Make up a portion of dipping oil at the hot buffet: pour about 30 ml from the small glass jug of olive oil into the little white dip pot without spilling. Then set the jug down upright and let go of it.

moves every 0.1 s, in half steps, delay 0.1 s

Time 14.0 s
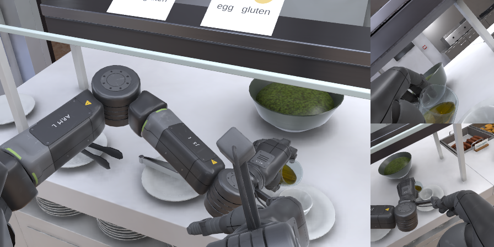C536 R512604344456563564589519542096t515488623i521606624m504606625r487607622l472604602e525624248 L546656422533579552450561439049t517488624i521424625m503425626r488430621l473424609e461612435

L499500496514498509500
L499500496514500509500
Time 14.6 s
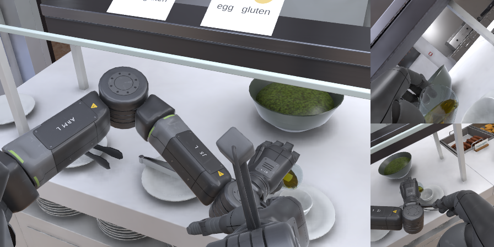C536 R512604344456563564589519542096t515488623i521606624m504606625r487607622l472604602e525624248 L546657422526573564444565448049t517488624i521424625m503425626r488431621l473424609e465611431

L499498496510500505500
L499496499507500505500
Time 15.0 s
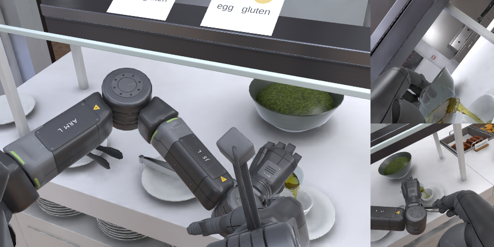C536 R512604344456563564589519542096t515488623i521606624m504606625r487607622l472604602e525624248 L546657422524570568442566452049t517488624i521424625m503425626r488431621l473424609e467611429

L499498496506500503500e507494490
L500498497506500503500e506494492
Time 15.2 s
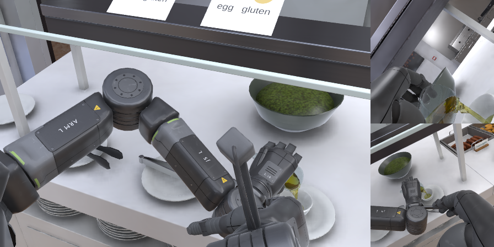C536 R512604344456563564589519542096t515488623i521606624m504606625r487607622l472604602e525624248 L546657422523568569441566454049t517488624i521424625m503425626r488431621l473424609e467611429

Le506494492
L497498500504500502500
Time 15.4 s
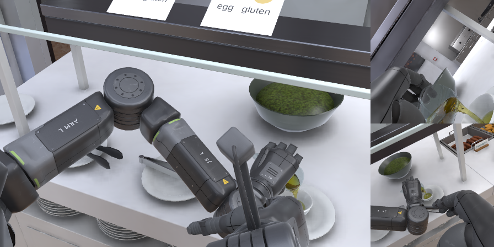C536 R512603344456563564589519542096t515488623i521606624m504606625r487607622l472604602e525624248 L546657421522567570441567455049t517488624i521424625m503425626r488431621l473424609e468610428

hold
L497496497
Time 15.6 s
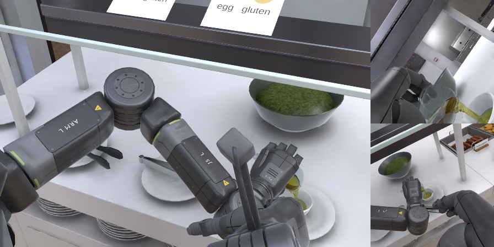C536 R512604344456563564589519542096t515488623i521606624m504606625r487607622l472604602e525624248 L546657422522567571440567456049t517488624i521424625m503425626r488431621l473424609e468610427

L497496497501500501500
L499496499500500500500
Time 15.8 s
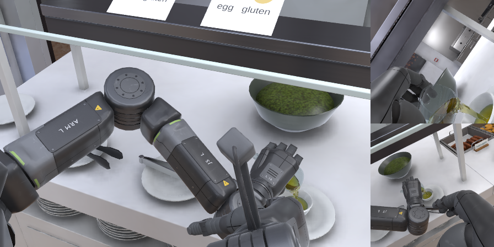C536 R512604344456563564589519542096t515488623i521606624m504606625r487607622l472604602e525624248 L546657421522567571440567456049t517488624i521424625m503425626r488431621l473424609e468610427

L496496501493500495500
L496494504483500491500
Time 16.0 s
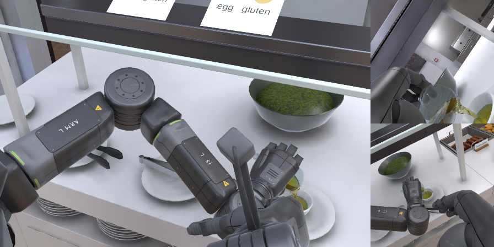C536 R512604344456563564589519542096t515488623i521606624m504606625r487607622l472604602e525624248 L546657421522567571440567456049t517488624i521424625m503425626r488431621l473424609e468610427

L494494505476500486500
L494494505472500485500
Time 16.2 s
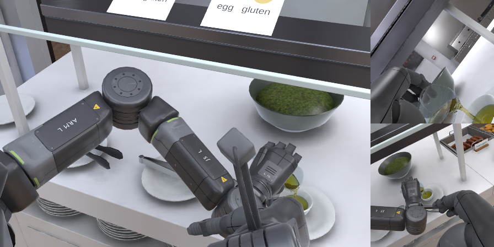C536 R512604344456563564589519542096t515488623i521606624m504606625r487607622l472604602e525624248 L546657422524571567443566451049t517488624i521424625m503425626r488431621l473424609e467610429

L494490505472500485500
L496482504472500485500
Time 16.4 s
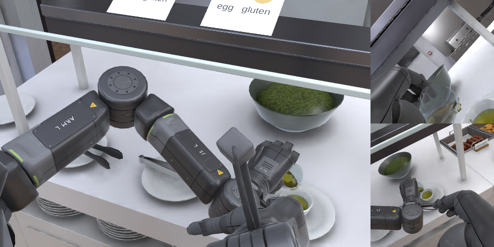C536 R512604344456563564589519542096t515488623i521606624m504606625r487607622l472604602e525624248 L546657422528575559446564445049t517488624i521424625m503425626r488431621l473424609e465611431

L496478504474500483500e475496520
L494480503474500483500
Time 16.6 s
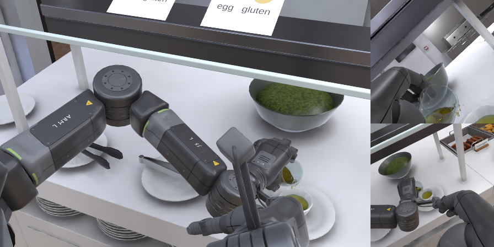C536 R512604344456563564589519542096t515488623i521606624m504606625r487607622l472604602e525624248 L546655422533579552450561439049t517488624i521424625m503425626r488431621l473424609e462611434

L496486501482500489500
hold
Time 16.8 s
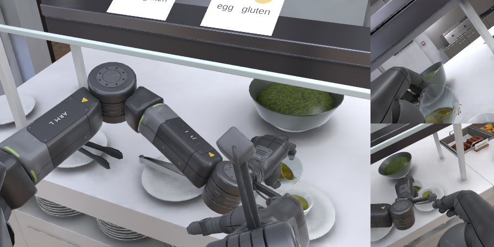C536 R512603344456563564589519542096t515488623i521606624m504606625r487607622l472604602e524624248 L545654422537581545453558434049t517488624i521424625m503425626r488431621l473424609e459611436

hold
hold
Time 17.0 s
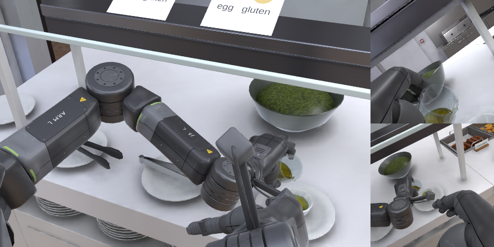C536 R512604344456563564589519542096t515488623i521606624m504606625r487607622l472604602e524624248 L545653422538582544453557433049t517488624i521424625m503425626r488431621l473424609e458611437

hold
hold
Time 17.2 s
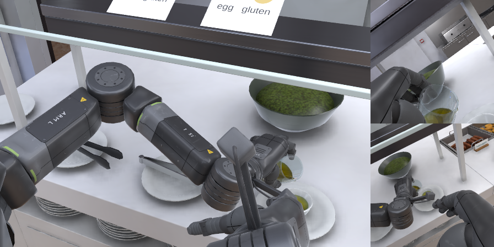C536 R512604344456563564589519542096t515488623i521606624m504606625r487607622l472604602e524624248 L546654422537582544453557433049t517488624i521424625m503425626r488431621l473424609e458611437

hold
hold
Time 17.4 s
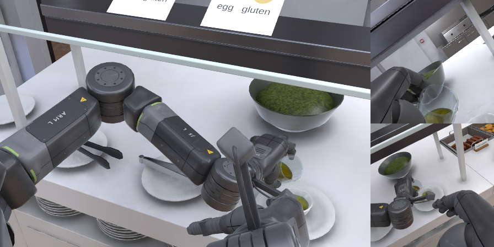C536 R512604344456563564589519542096t515488623i521606624m504606625r487607622l472604602e524624248 L545654422537582544453557433049t517488624i521424625m503425626r488431621l473424609e458611437

hold
hold
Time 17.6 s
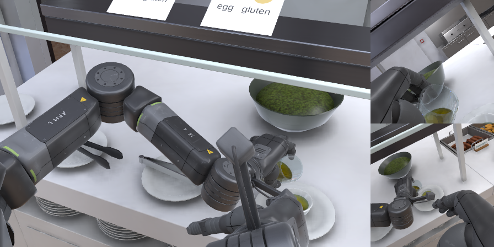C536 R512604344456563564589519542096t515488623i521606624m504606625r487607622l472604602e524624248 L545654422537582544453557433049t517488624i521424625m503425626r488431621l473424609e458611437

hold
hold
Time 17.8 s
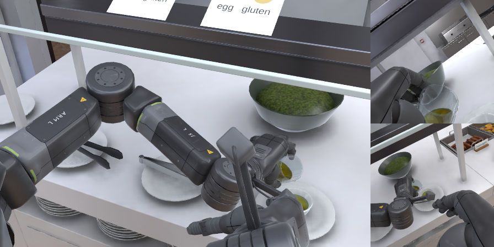C536 R512604344456563564589519542096t515488623i521606624m504606625r487607622l472604602e524624248 L545654422537582544453557433049t517488624i521424625m503425626r488431621l473424609e458611437

hold
hold
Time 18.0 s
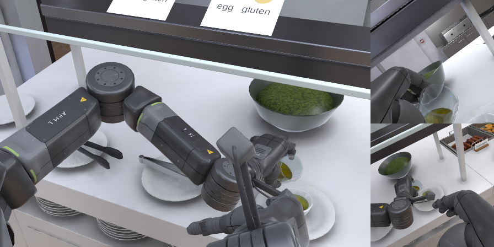C536 R512604344456563564589519542096t515488623i521606624m504606625r487607622l472604602e524624248 L545654422537582544453557433049t517488624i521424625m503425626r488431621l473424609e458611437

hold
hold
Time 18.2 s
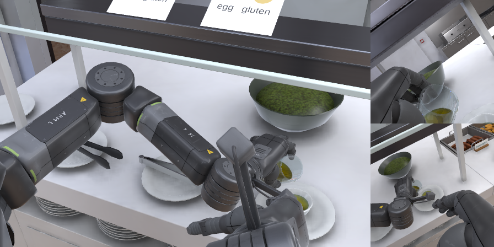C536 R512604344456563564589519542096t515488623i521606624m504606625r487607622l472604602e524624248 L545654422537582544453557433049t517488624i521424625m503425626r488431621l473424609e458611437

L494492508494500497500
L492488518486500491500
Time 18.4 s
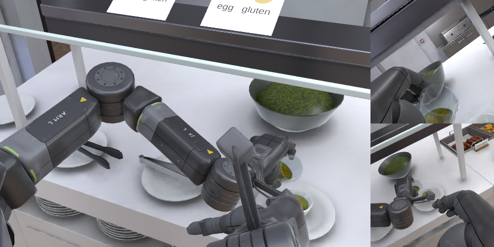C536 R512604344456563564589519542096t515488623i521606624m504606625r487607622l472604602e524624248 L545654422537582544453557433049t517488624i521424625m503425626r488431621l473424609e458611437

L489486529479500486500
L489486535475500485500
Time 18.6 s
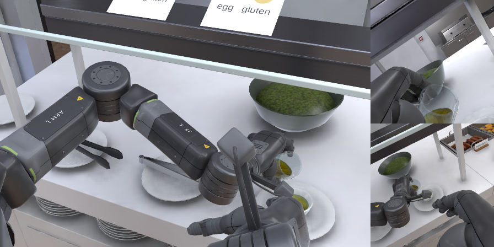C536 R512604344456563564589519542096t515488623i521606624m504606625r487607622l472604602e524624248 L545653424541583539455555429049t517488624i521424625m503425626r488431621l473424609e456611438

L488484541471498483500
L490484542468498483500
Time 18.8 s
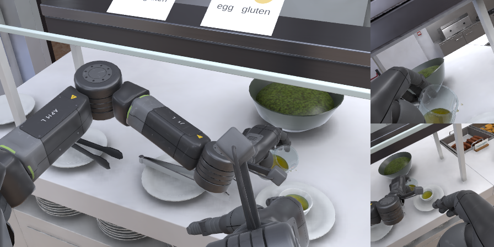C536 R512604344456563564589519542096t515488623i521606624m504606625r487607622l472604602e524624248 L544652428545584531458551425049t517488624i521424625m503425626r488431621l473424609e452612442

L488486541470500482500e445506529
L488488541470500482500
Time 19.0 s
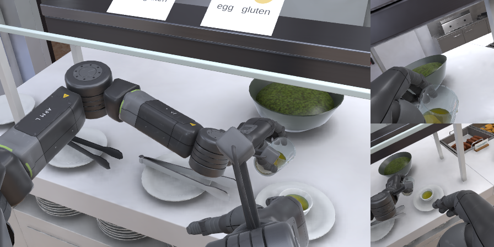C536 R512604344456563564589519542096t515488623i521606624m504606625r487607622l472604602e524624248 L544650432550584522462544419049t517488624i521424625m503425626r488431621l473424609e446614445

L489490538468498480500
L490488536468498480500
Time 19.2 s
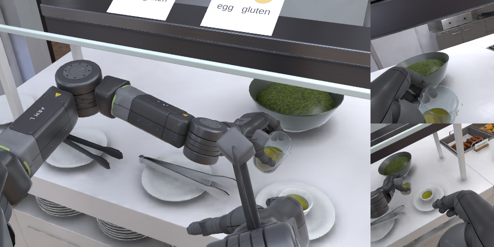C536 R512604344456563564589519542096t515488623i521606624m504606625r487607622l472604602e525624248 L543650436555582513464538414049t517488624i521424625m503425626r488431621l473424609e440614448

L489494535470498482500
L489498535470498482500
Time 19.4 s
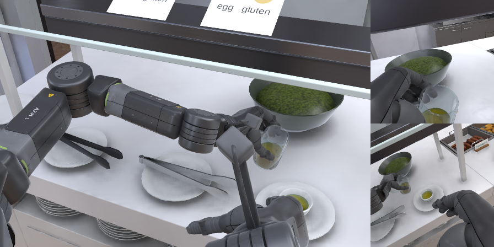C536 R512603345456563564589519542096t515488623i521606624m504606625r487607622l472604602e525624248 L542649439561579505467530410049t517488624i521424625m503425626r488431621l473424609e435616450

L490506534470498482500
L492516532470498482500
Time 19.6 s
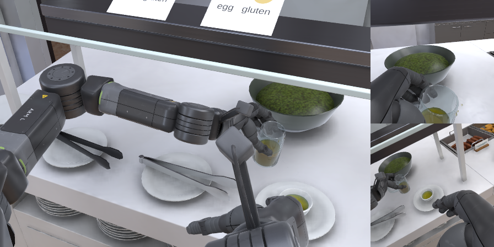C536 R512603345456563564589519542096t515488623i521606624m504606625r487607622l472604602e525624248 L541649443566575497470522407049t517488624i521424625m503425626r488431621l473424609e431618451

L495538527478498485500e471518507
L496556520486498491500
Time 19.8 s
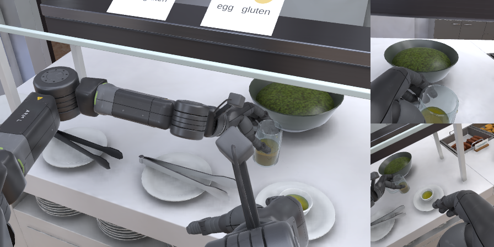C536 R512604345456563564589519542096t515488623i521606624m504606625r487607622l472604602e525624248 L541652446570571490472514405049t517488624i521424625m503425626r488431621l473424609e427620453

L498550510
L499530501
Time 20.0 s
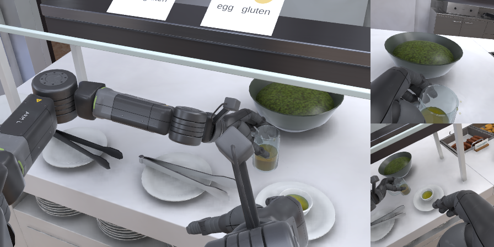C536 R512604345456563564589519542096t515488623i521606624m504606625r487607622l472604602e525624248 L541658448572569487472511405049t517488624i521424625m503425626r488430621l473424609e425622453

L499514499
L499510496500500500500
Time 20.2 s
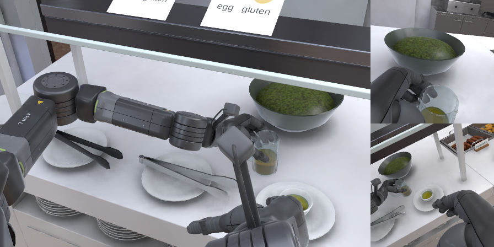C536 R512604345456563564589519542096t515488623i521606624m504606625r487607622l472604602e525624248 L541661448572568487472511405049t517488624i521424625m503425626r488430621l473424609e425623453

hold
hold
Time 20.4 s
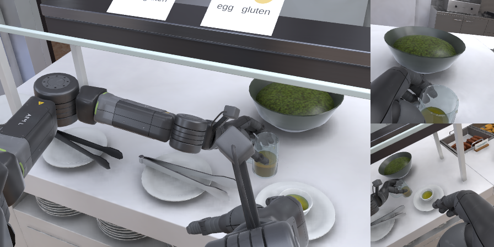C536 R512603345456563564589519542096t515488623i521606624m504606625r487607622l472604602e525624248 L541662448572568487472511405049t517488624i521424625m503425626r488430621l473424609e425624453

hold
hold
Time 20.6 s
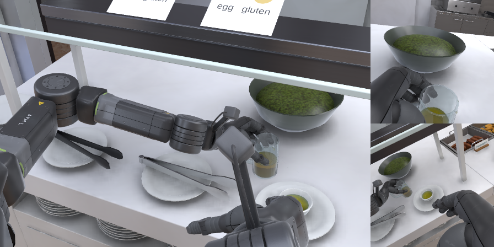C536 R512604345456563564589519542096t515488623i521606624m504606625r487607622l472604602e525624248 L541662448572568487472511405049t517488624i521424625m503425626r488430621l473424609e425624453

hold
hold
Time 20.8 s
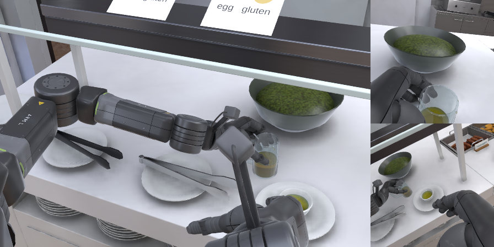C536 R512604345456563564589519542096t515488623i521606624m504606625r487607622l472604602e525624248 L541662448572568487473511404049t517488624i521424625m503425626r488430621l473424609e425624453

hold
L497494497
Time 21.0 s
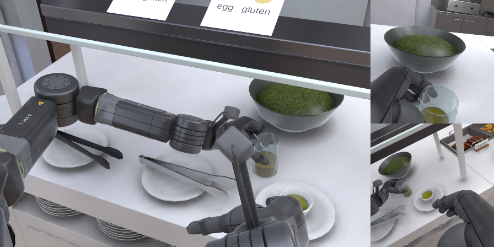C536 R512604345456563564589519542096t515488623i521606624m504606625r487607622l472604602e525624248 L541662448572568487473511405049t517488624i521424625m503425626r488430621l473424609e425624453

hold
hold
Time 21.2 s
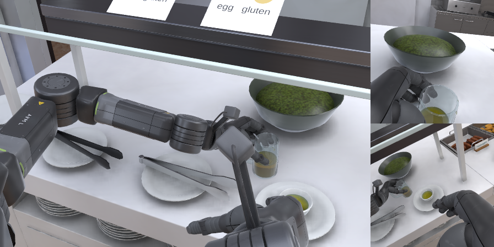C536 R512604345456563564589519542096t515488623i521606624m504606625r487607622l472604602e525624248 L541662448572568487472511405049t517488624i521424625m503425626r488430621l473424609e425624453

hold
L499498496
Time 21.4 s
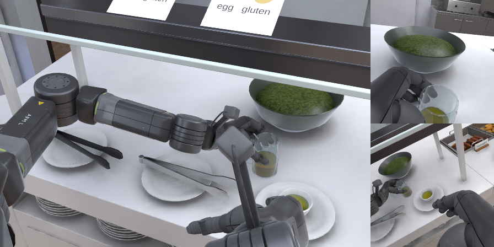C536 R512604345456563564589519542096t515488623i521606624m504606625r487607622l472604602e525624248 L541662448572568487472511405049t517488624i521424625m503425626r488430621l473424609e425624453

L499500496t501476496i500513498m501508498r500502500l500501500
Lt500492499i500505499m500503499r500501500
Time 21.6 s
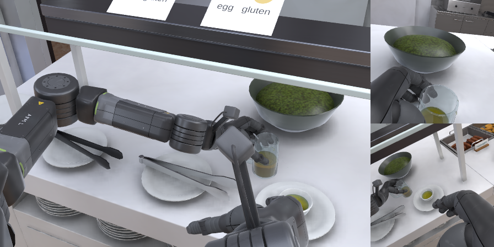C536 R512604345456563564589519542096t515488623i521606624m504606625r487607622l472604602e525624248 L541662448572568487473511404049t517488624i521424625m503425626r488430621l473424609e425624453

L499498499t500501500i500499500m500499500r500499500l500499500
Lt500501500i500499500m500499500r500499500l500498500
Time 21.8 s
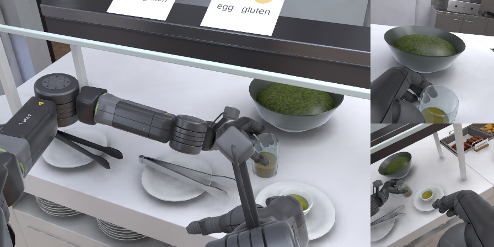C536 R512604345456563564589519542096t515488623i521606624m504606625r487607622l472604602e525624248 L541662448572568487473511405051t517490624i521424625m504424626r488430622l473425609e425624453

Lt500501500i500498500m500498500r500498500l500497500
Lt500501500i500498500m500497500r500497500l500497500
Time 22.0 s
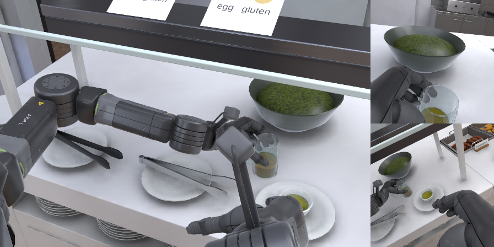C536 R512604345456563564589519542096t515488623i521606624m504606625r487607622l472604602e525624248 L541662448572568487472511405053t517491624i521423626m504423626r488429621l473423609e425624453

Lt500504500i500494500m500493500r500492500l500492500
Lt499508500i500489500m500489500r500486500l500490500
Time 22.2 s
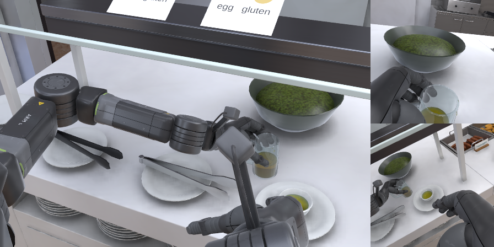C536 R512604345456563564589519542096t515488623i521606624m504606625r487607622l472604602e525624248 L541662448572568487472511405056t517492624i521421626m504421626r488427622l473421609e425624453

Lt498511500i500486500m500486499r500483501l500488498
Lt499510500i500487500m500487499r500482500l500490497
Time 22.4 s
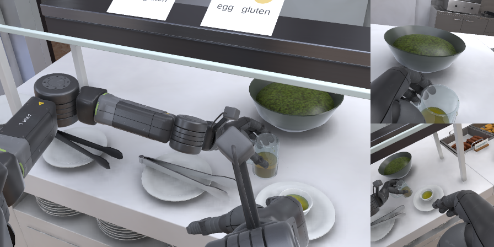C536 R512604345456563564589519542096t515488623i521606624m504606625r487607622l472604602e525624248 L541662448572568487472511405069t516497624i521413626m504413626r487417622l472413609e425624453

Lt499505500l500493498
Lr500494499
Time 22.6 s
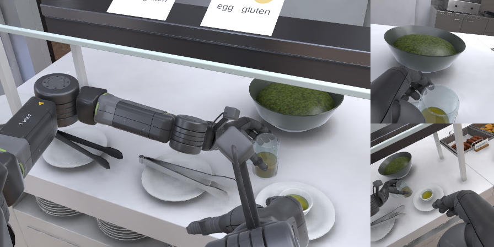C536 R512604345456563564589519542096t515488623i521606624m504606625r487607622l472604602e525624248 L541662448572568487472511405084t515504624i521404626m504405625r487406622l472406607e425624453

L496496498t500502500i500497500m500496500r500495500l500496498
L483488502t500504500i500495500m500495500r500494500l500494497
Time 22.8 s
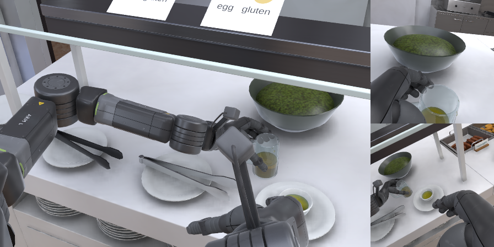C536 R512604345456563564589519542096t515488623i521606624m504606625r487607622l472604602e525624248 L541662448572568487472511405087t515505624i521403626m504403625r487403622l472404607e425624453

L466480507
L443470512
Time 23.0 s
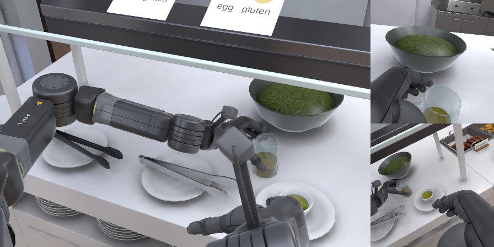C536 R512604345456563564589519542096t515488623i521606624m504606625r487607622l472604602e525624248 L539661448572569487473511405094t515508624i522398626m503399625r487398622l473401605e424624453

L426462517
L409454522
